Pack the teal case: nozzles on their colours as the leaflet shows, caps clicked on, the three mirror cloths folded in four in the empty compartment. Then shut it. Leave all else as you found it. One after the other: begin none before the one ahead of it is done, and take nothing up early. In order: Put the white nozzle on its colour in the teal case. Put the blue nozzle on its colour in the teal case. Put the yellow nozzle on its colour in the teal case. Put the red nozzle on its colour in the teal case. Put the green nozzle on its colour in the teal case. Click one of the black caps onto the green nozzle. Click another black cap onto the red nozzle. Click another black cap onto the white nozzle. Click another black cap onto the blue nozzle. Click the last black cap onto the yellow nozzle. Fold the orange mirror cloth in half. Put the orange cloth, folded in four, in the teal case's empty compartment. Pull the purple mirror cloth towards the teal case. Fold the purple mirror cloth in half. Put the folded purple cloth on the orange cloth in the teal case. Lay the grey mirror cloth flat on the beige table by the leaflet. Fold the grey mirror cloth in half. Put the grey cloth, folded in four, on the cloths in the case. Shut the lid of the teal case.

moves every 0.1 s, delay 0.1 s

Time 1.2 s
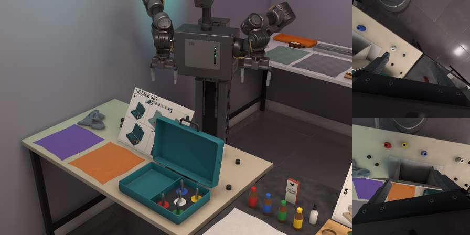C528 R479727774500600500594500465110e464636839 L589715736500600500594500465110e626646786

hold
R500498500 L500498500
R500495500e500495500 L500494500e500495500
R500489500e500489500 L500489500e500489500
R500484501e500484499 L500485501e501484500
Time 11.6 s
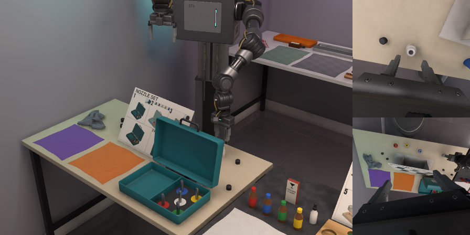C528 R479672774500600500594500465110e465581839 L549784723500600501426499567056e585676757

L499507500e499511503
hold
hold
L500500500
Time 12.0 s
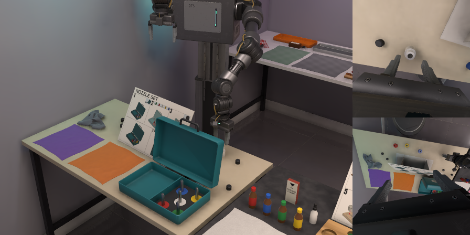C528 R479672774500600500594500465110e465581839 L549788723499600501426499567056e584681758

L500502500500500500488
L500510500
L501519500
L501524500
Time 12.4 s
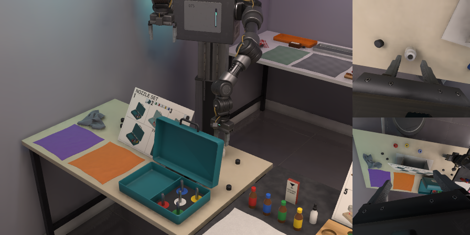C528 R479672774500600500594500465110e465581839 L549791723499600501426499567045e583682759

L501523499
L500515500
hold
hold
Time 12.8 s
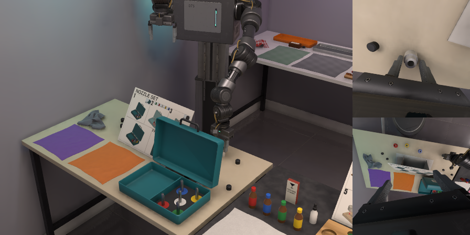C528 R479672774500600500594500465110e465581839 L549799723499600501426499567044e578690763

hold
L500500500500500500493
hold
L500500500500500500493
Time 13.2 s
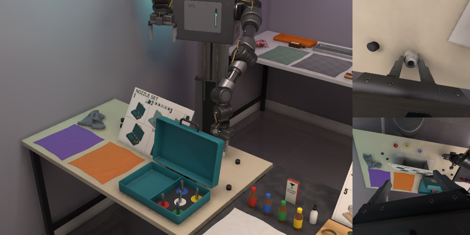C528 R479672774500600500594500465110e465581839 L549799723499600501426499567037e578690763

hold
L500499500500500500493
hold
L500500500500500500493
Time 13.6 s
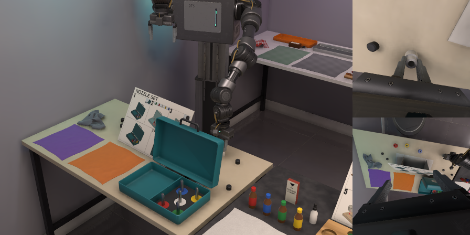C528 R479672774500600500594500465110e465581839 L549799723499600501426499567027e578690763

hold
hold
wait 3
L500489500
L500478500
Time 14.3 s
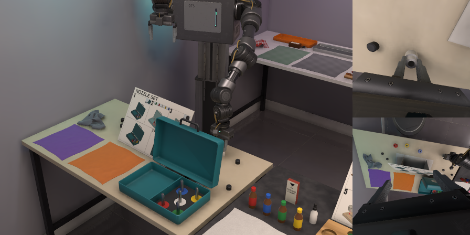C528 R479672774500600500594500465110e465581839 L549798723499600501426499567027e578691763

L501467500
L501461501
L501454501
L503452502
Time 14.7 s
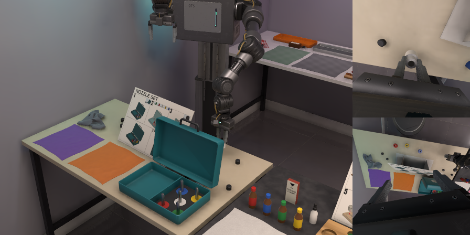C528 R479672774500600500594500465110e465581839 L549784723499600500426499567027e585680758

L507452503
L512453505500499499500
L518454508501495499500
L522457510501492500500
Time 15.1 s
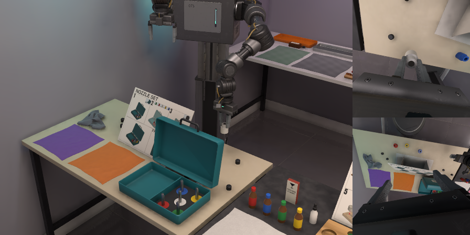C528 R479672774500600500594500465110e465581839 L553763724500600499425500566027e596664754

L526459511501491500500e536469502
L528461512501492500500
L529462512501492500500
L529462512501492500500
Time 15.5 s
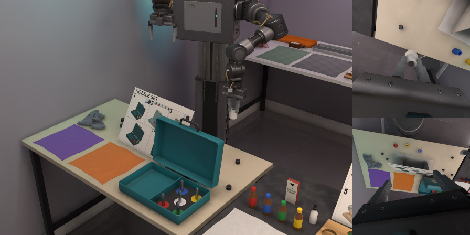C528 R479672774500600500594500465110e465581839 L564746728499600500418500557027e611651755

L529462512501492500500
L529462512501492499500e528469513
L529462512501492499500e527468515
L527463511501493500500e528472517
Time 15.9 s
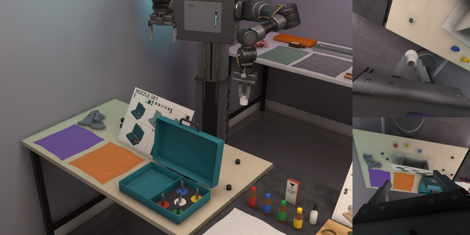C528 R479672774500600500594500465110e465581839 L577729733500600500412500547027e626640759

L525466510500494500500e524475517
L522472509500494499500e518478515
L516479507501495500500e513485511
L511485504501497500500
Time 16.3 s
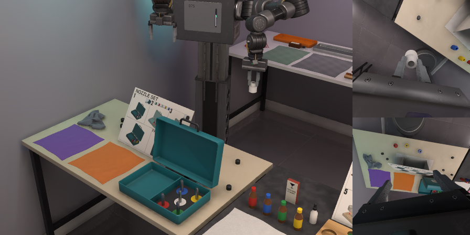C528 R479672774500600500594500465110e465581839 L587716737500600500408500538027e637630766

L505492502
hold
L500499500
hold
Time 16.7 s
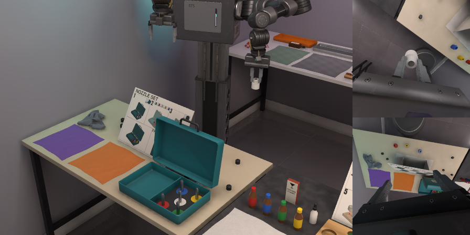C528 R479672774500600500594500465110e465581839 L589713737500600500407500537027e639627768

hold
hold
B503500502
B513500508
L499501499 B526500516
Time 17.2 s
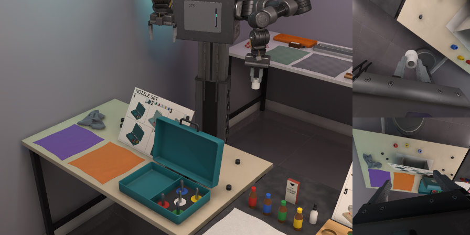C528 R479671773500600500594500466110e464581836 L590712737500600500407500536027e640627767

B539501523
B549501529
L501503494 B555502532
B558502534
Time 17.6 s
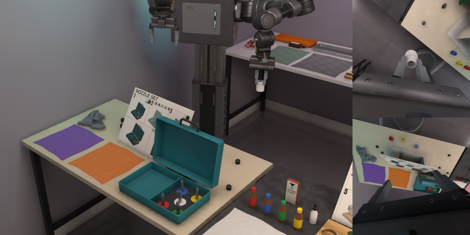C528 R482671755500600500596500472110e463581818 L594713726500600500405500531027e642627759

R502499501 B556502532
B551501529
B543501525
R499499503 B532501519
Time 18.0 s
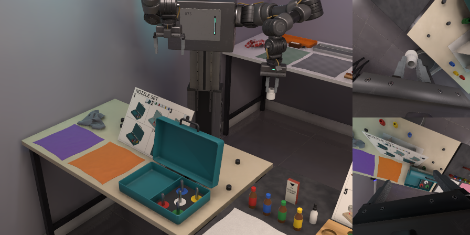C528 R488672725500600500598500481110e463581787 L603713707500600501402499521027e647627747

L498498503 B519500511
B509500500
L499497505 B510500486
B521500469
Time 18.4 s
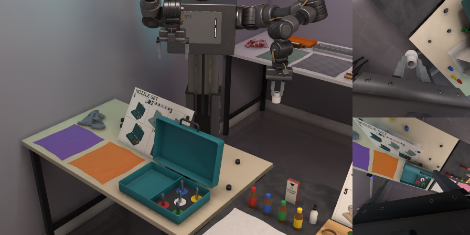C528 R491672713500600501599500485110e463581775 L606714700499600501402499517027e649627741

R496501499 L497500498 B532499452
R494505490 L495504490 B539498441
L494504490 B543498438
B541498443
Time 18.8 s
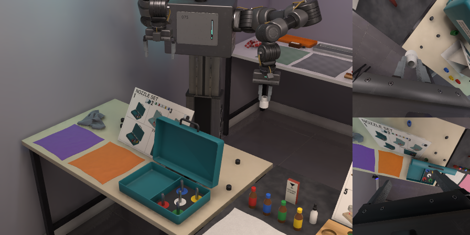C528 R473671710500600500596500472110e453580773 L585713681499600500405499530027e632627714

B534498451
B522499466
L505496509 B509500487
R508496510 L508497509
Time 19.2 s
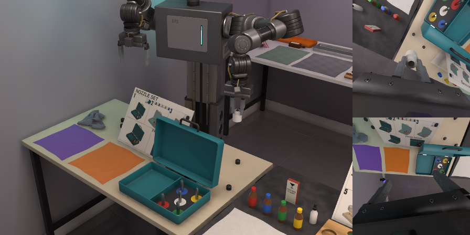C528 R448673702501600501591500458110e440580771 L555714658501600501410500544027e609627686

hold
hold
hold
hold
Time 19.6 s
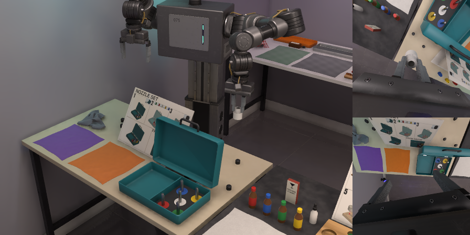C528 R451671706500600500591500458110e440580771 L558712661499600500410499544027e609627686

hold
hold
hold
hold
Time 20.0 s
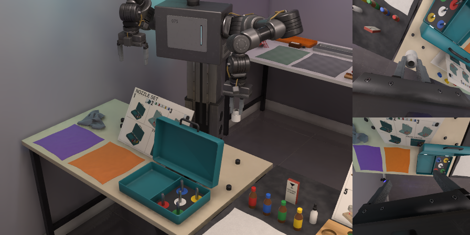C528 R449672703500600500591500458110e440581770 L556713658500600501410500544027e609627686

hold
B503500496
B512500483
B524499466
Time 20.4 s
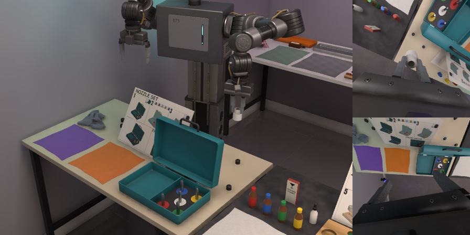C528 R450671705500600500591500458110e440581770 L557713659499600500410499544027e609627685

R495502498 L496501497 B535498450
L493502496 B541498442
B543498442
B539498447
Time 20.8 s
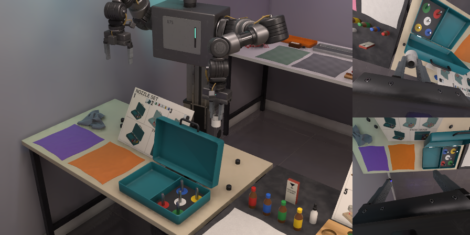C528 R429672704500600500584500446110e428580770 L528713644499600500417499556027e583627663

B530499458
L505496505 B517499476
L508496506
R510495506
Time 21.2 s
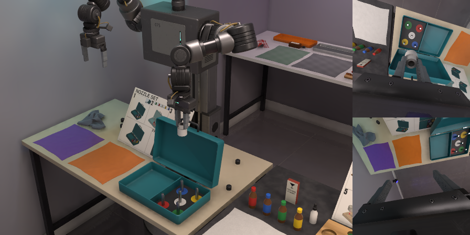C528 R406673703501600501576500435110e417581771 L497714632501600501425500566027e557627645

hold
hold
L496502497
hold
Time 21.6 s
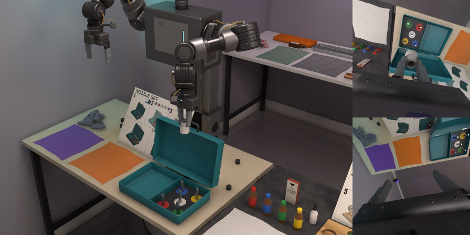C528 R410671706500600500576500435110e417580771 L501712634499600500425499566027e558627645

hold
hold
hold
hold
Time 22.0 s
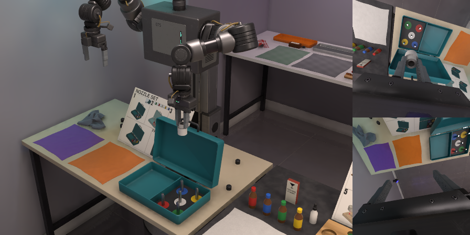C528 R408672704500600500576500435110e417581771 L499713633500600501425500566027e557627645

L499508499
L496518497
L496527496
L497532497
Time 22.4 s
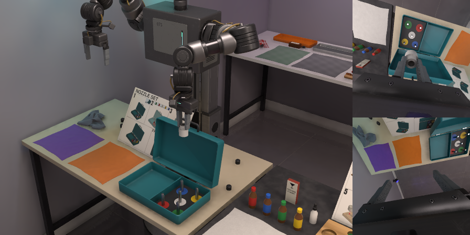C528 R409672705500600500576500435110e417581771 L500716633500600500425499566027e557629644

L498535497
L498537497
L497539496499501500500
L496539495e488519496
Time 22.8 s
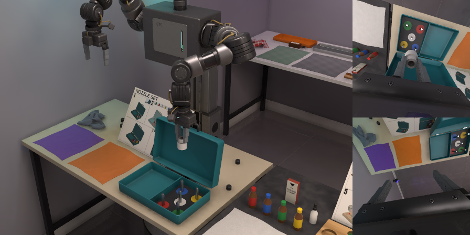C528 R409672705500600500576500435110e417581771 L498731631500600501425499566027e553638642

L496539496
L496538496
L497534497
L498529497
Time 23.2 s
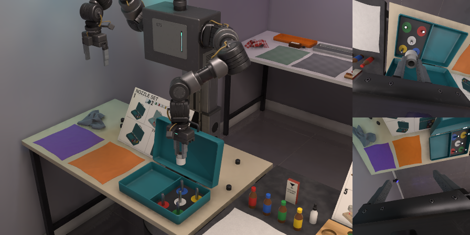C528 R408672705500600500576500435110e417581771 L497748629500600500426500567027e548647640

L499521498
L499514499
L499507500
hold
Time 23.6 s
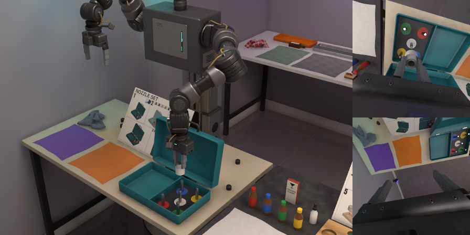C528 R409672705500600500576500435110e417581771 L496758628500600500426500567027e545654640

hold
hold
L500506500
L500513500
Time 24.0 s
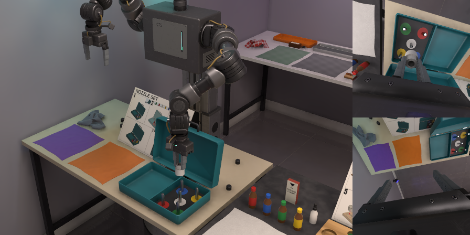C528 R409672705500600500576500435110e417581771 L496759628500600500426500567027e545654640

L499522499
L499527499
L500529500
L500528500e497523502
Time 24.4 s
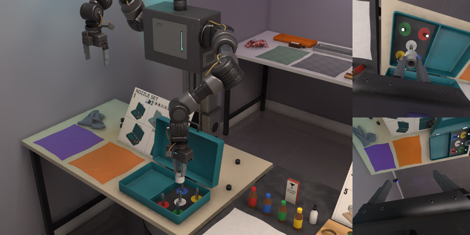C528 R409672705500600500576500435110e417581771 L495769628500600500426500567027e542660640

L500521500e499520502
L500513500e497512501
L500506500
hold
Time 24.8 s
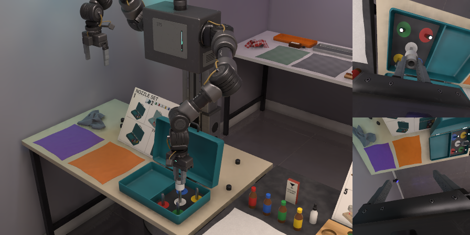C528 R409672705500600500576500435110e417580771 L496777628500600500426500567027e541668640

hold
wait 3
L500501501
L500503501
L500505500
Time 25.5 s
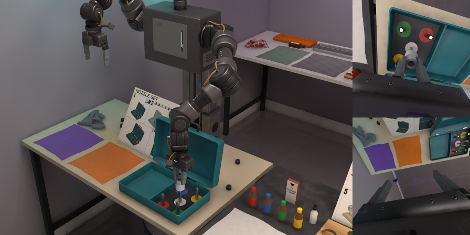C528 R409672705500600500576500435110e417580771 L496778628500600500426500567027e541669641

L500505500
L499505500
L499506501
L500506501
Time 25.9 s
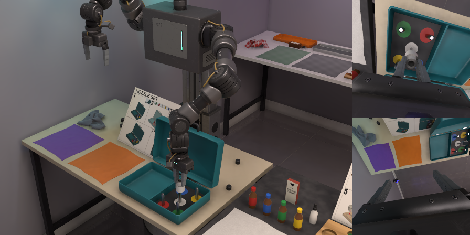C528 R409672705500600500576500435110e417580771 L495780628500600500426500567027e540670641

L500505500
L500505500
L500506500
L501506500
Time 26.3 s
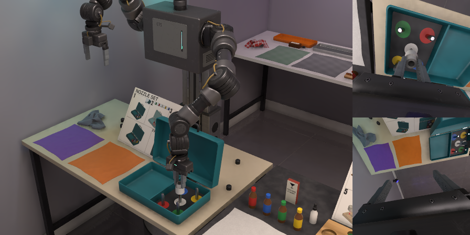C528 R409672705500600500576500435110e417580771 L495783628500600500426500567027e539672641

L500505500
L500505500
L500505500
L500505501
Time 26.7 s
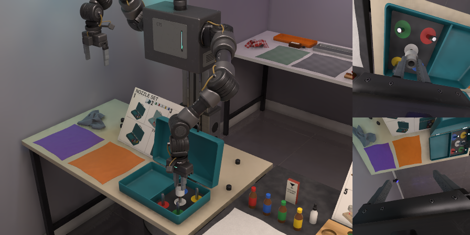C528 R409672705500600500576500435110e417580771 L496785628500600500426500567027e539673642

L500505501
L500506500
L500506500
L500506500
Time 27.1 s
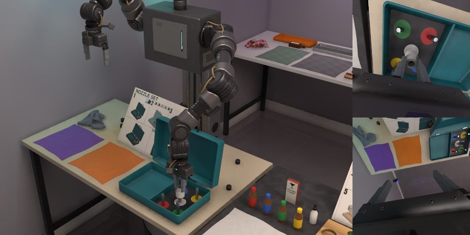C528 R409672705500600500576500435110e417580771 L496788628500600500426500567027e538675642

L500505500
L500505500
L500505500
L500505501
